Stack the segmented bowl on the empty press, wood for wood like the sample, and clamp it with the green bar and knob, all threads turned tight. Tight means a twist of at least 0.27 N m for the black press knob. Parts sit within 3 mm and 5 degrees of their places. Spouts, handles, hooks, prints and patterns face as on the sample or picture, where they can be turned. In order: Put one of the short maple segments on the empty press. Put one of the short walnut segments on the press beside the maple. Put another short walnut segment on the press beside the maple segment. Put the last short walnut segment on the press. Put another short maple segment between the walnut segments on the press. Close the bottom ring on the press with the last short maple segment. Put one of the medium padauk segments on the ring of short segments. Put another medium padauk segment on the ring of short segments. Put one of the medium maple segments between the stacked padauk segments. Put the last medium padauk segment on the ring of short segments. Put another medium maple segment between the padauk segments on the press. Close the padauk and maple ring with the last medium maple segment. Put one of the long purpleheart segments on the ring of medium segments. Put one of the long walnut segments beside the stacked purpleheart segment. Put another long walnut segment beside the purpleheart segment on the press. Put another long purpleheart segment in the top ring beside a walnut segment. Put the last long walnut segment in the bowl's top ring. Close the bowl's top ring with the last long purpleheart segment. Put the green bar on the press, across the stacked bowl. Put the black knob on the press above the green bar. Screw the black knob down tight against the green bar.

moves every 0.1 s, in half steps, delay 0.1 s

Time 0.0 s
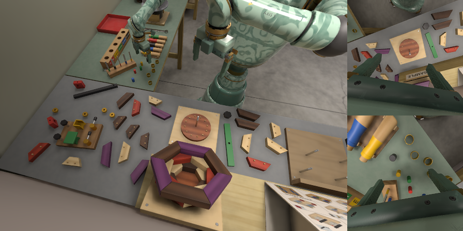C560 R451677462500600500570500429110e489610522 L532606363500600500571500430110e600562346

hold
L502508498
L503536488
R502498500 L507580472502498500500
L516620463
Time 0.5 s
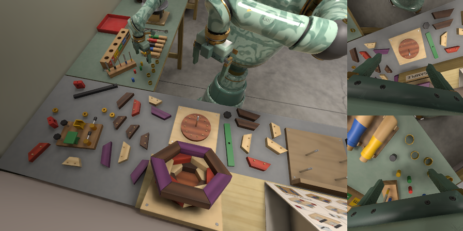C560 R451677462500600500570500429110e489610522 L532611362500600500571500430110e600564345

L524634463500500502500
L527620473
L523582485
L512536495
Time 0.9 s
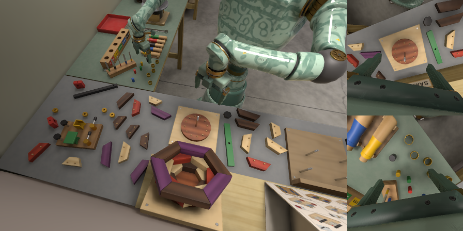C560 R451677462500600500570500429110e489610522 L537638355500600501572500430110e607582341

L504508498
hold
L500498500
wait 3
L502498502
hold
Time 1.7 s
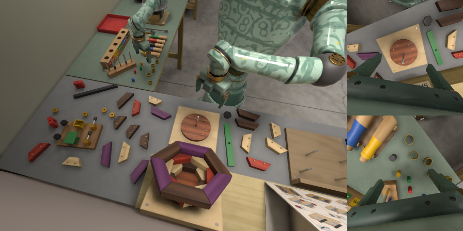C560 R451677462500600500570500429110e489610522 L538640354500600500572500430110e608585340

hold
L500498500
R504494492
R519478471498500500500e492488492
R543458444496500500500e485476481
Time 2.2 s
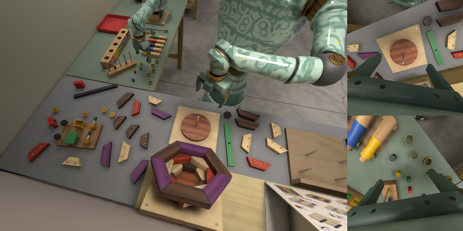C560 R451677461500600500570500429110e489610522 L538640354500600500572500430110e608585340

R565442429e479464475
R579436432e477458471
R578442450502498498500e479458475
R561458473504500498500e485464481
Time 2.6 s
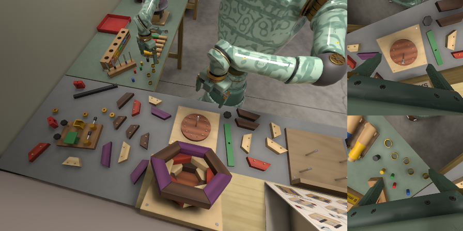C560 R464666448499600498570499429110e485603517 L538640354500600500572500430110e608585341

R537476490e490478490
R516490497e496490496
hold
hold
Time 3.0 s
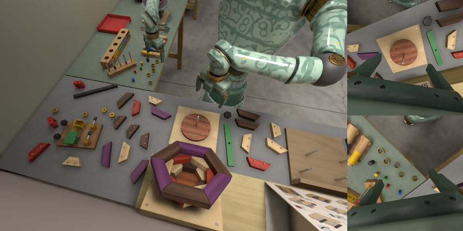C560 R472660444500600500570500429110e482597515 L538640354500600500572500430110e608585340

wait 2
R500498500
Re498504500 L502498500e500504498
Le502506496
Re496508502 Le498506496
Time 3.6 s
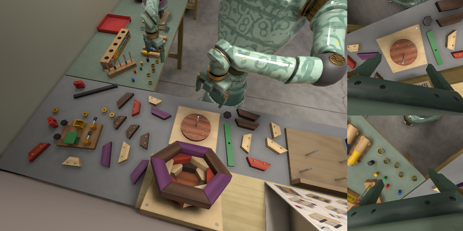C560 R472660444500600500570500429110e482598515 L538640354500600500572500430110e608585340

R500496500e496508502 L500496502e498506496
Re494512502 Le496510496
Re494516502 Le496510494
Re492518502 Le498510494
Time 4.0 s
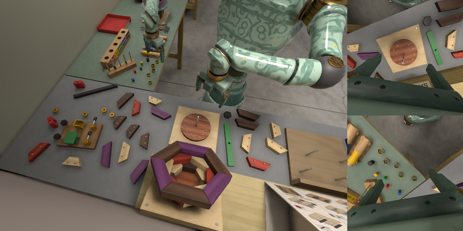C560 R472660444500600500570500429110e481600515 L538640355500600500572500430110e608587339

Re492518502 Le496510492
Re492518502 L502498500e496514492
Re492520502 Le496514492
R500496502e490520502 Le496512492
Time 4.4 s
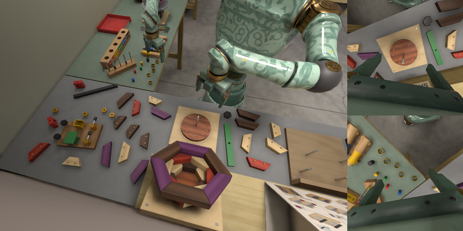C560 R473660444500600500570500429110e480604516 L538640354500600500572500430110e608589338

Re490522500 Le494514492
R500498500e490522498 Le494514492
Re490522498 Le494512492
Re490524498 Le494514492
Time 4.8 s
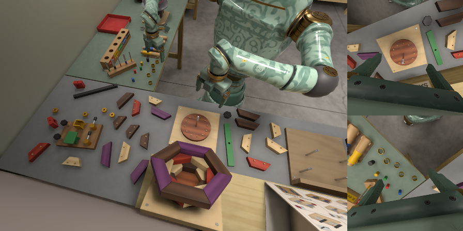C560 R472660444500600500570500429110e478608516 L538640354500600500572500430110e607592336

Re490524498 Le494514494
R500500500e490522498 Le494512494
Re490522498 L502498502498502500500e494512494
Re490522496 Le494514494
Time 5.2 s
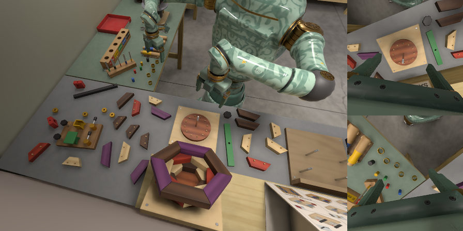C560 R472660444500600500570500429110e475613515 L538639354500600500572500430110e606595334

Re490520496 L502500500e494512494
R500500502e490522496 Le494512494
Re490524496 Le494514496
Re490520494 Le494514496
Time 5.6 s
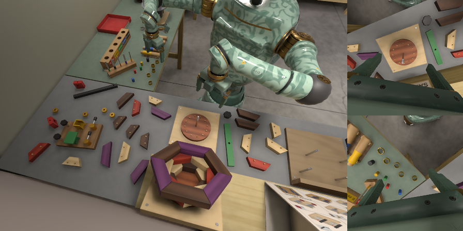C560 R472660444500600500570500429110e473618515 L538640354500600500571500430110e605598333

Re490518494 Le494512496
R500500500e492516494 L502502500e494510498
Re494514496 Le496508498
Re496508498 Le496506498
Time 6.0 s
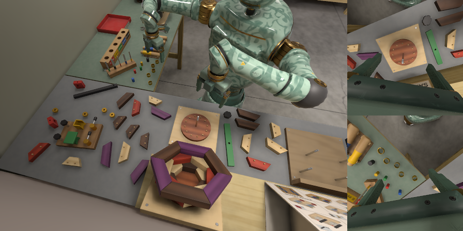C560 R472660444500600500570499429110e471623514 L538640354500600500571500430110e604601332

Re496508496 Le496506500
R500502500
Re498504498 L500502500e496504500
hold
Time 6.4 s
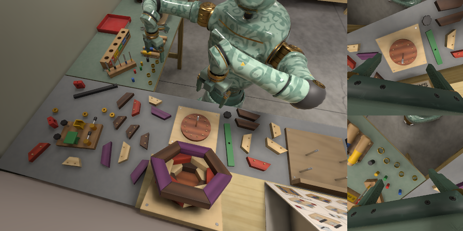C560 R472660444501600500570499429110e471624513 L538640354500600500571500430110e604602332

hold
hold
hold
R500496496500492502500
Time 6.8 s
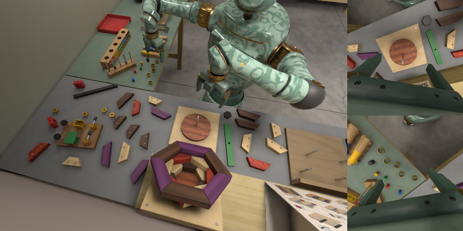C560 R472660444501600500570499429110e470624513 L538640354500600500571500430110e604602332

R501492488500482502500
R501496470500466500500
R500504454500450500500
R501510442500440500500
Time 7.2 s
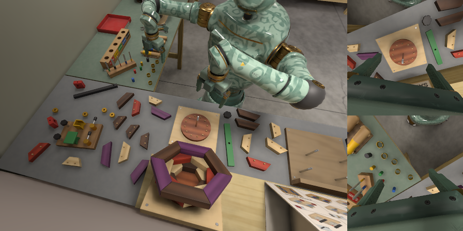C560 R472659439500600500582500443110e469624510 L538640354500600500571500430110e604602332

R501516436500436500460
R501520432500436500460e491536426
R501522428500436500460e497534426
R501524426498434500468e501526428
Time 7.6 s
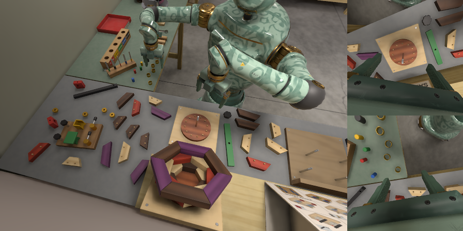C560 R472663425500600501599500488068e467629495 L538640354500600500571500430110e604602332

R499524428498434502500e505528428
R499526428498436502500e509530428
R499526426498436502500e513528431
R501526428498436502500
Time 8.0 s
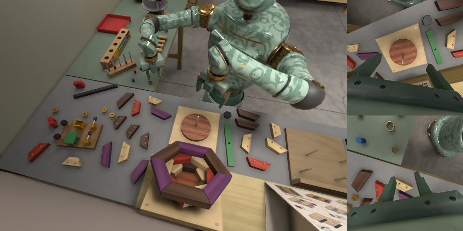C560 R472668409500600500593500536045e468635479 L538640354500600500571500430110e604602332

R501528430498438500500
R499526434498440500500e525526437
R501522442498444502500
R500518454498454502500
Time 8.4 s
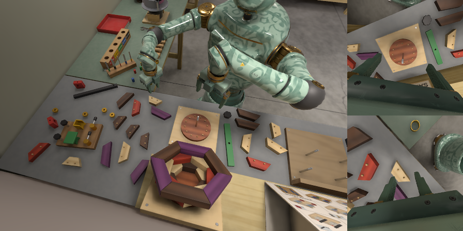C560 R472674394501600500567499574045e473641464 L538640354500600500571500430110e604602332

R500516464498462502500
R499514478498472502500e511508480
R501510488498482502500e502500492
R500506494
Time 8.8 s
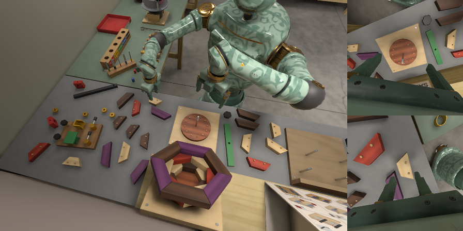C560 R472678387500600500546500589045e477645456 L538640354500600500571500430110e604602332

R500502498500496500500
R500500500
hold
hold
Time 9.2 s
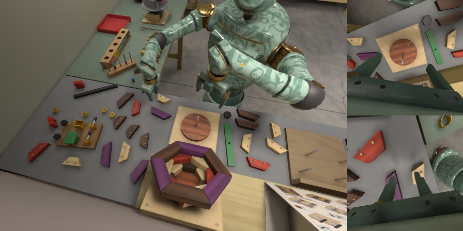C560 R472679387500600500543500590045e477645456 L538640354500600500571500430110e604602332

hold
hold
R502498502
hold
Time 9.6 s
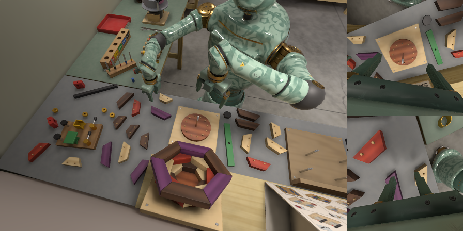C560 R472679387500600500543500590045e477645456 L538640354500600500571500430110e604603332

hold
hold
R506490502
R514482507500502500500
R533482516500506500500
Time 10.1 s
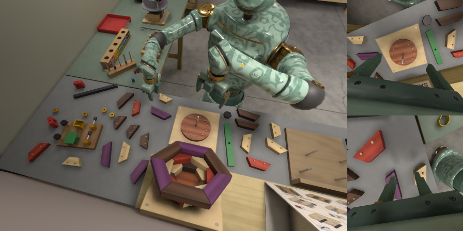C560 R473677387500600500543500590045e477644456 L538640354500600500571500430110e604603332

R549488522500508500500
R553496522500508500500
R547504518500508500500
R531512513
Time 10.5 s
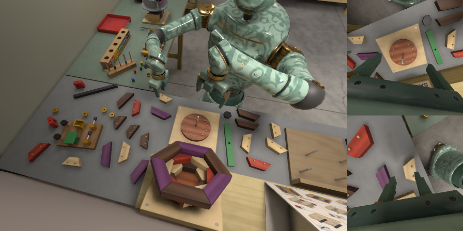C560 R482676391499600499548501588045e475642460 L538640354500600500571500430110e604603332

R518514507500502498500
R508510502
R502504502
hold
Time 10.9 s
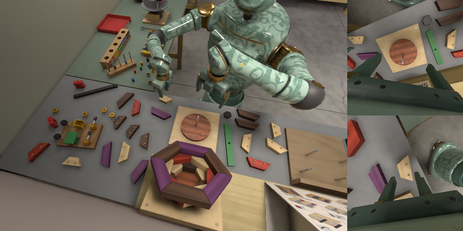C560 R485678392500600499550501587045e474643461 L538640354500600500571500430110e604603332

hold
hold
R500512500500502500500
R500524500
R500534500
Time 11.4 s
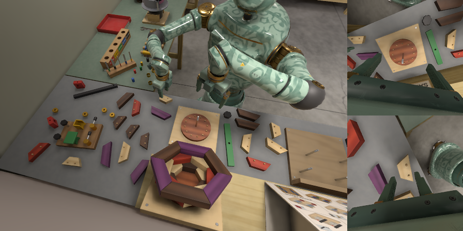C560 R485679392500600499550501586045e474644461 L538640354500600500571500430110e604602332

R500536500e510534498
R500536500502502500500
R500532500
R502522502
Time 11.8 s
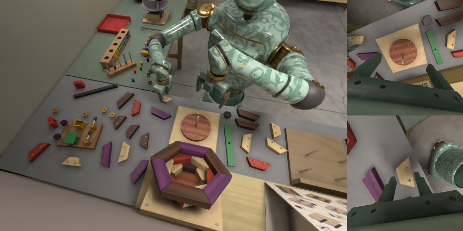C560 R485687392500600500551500586045e476650461 L538640354500600500571500430110e604602332

R502510502
R502504500
hold
hold
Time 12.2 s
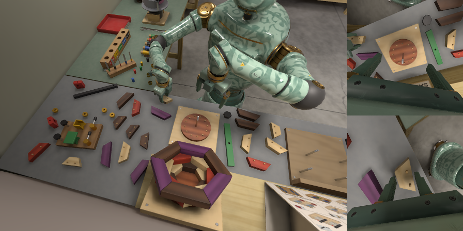C560 R485690392500600500551500586045e477653462 L538640354500600500571500430110e604602332

R500498502500500500460
R500498502500500500460
R500498500500500500460
R502498500500500500490
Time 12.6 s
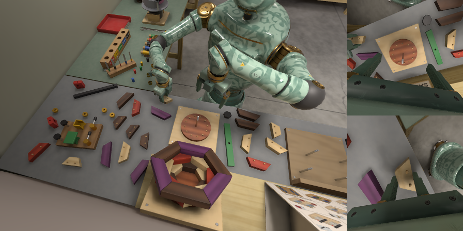C560 R485691392500600500551500586036e477653462 L538640354500600500571500430110e604602332

R502496500498500500490
R500486502498500500490
R502470504
R508446508502498502500
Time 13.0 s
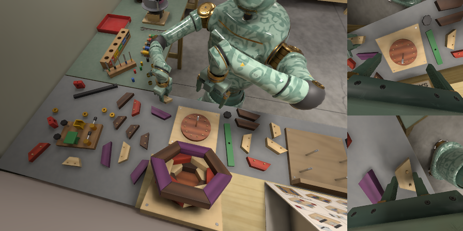C560 R485689392500600500551500586036e477652462 L538640354500600500571500430110e604602332

R517426517502496502500
R532420536500492500500 L502498502
R548428550500490498500e481446527
R555444559502490498500e485456529
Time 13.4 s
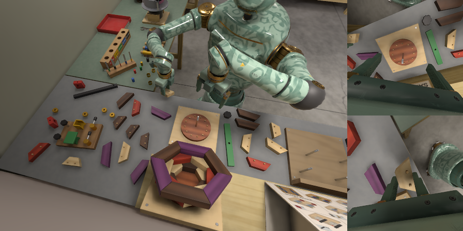C560 R489676396499600500548501588036e473641464 L538640354500600500571500430110e604602332

R555458559502490498500
R552474554502492498500
R544488546502494500500
R531498531500494500500
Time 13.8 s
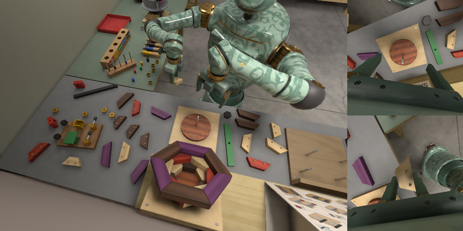C560 R500666408500600500542500591036e470632470 L538640354500600500571500430110e604602332

R519506519
R510506510500498498500
R504504504
hold
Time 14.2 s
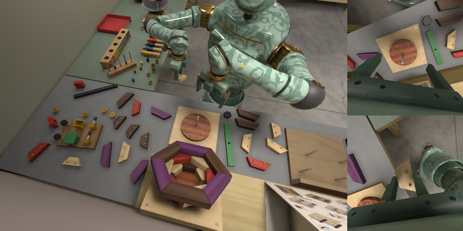C560 R505667413500600500540500592036e469632472 L538640354500600500571500430110e604602332

hold
hold
B501499501
B502497506
B504494512
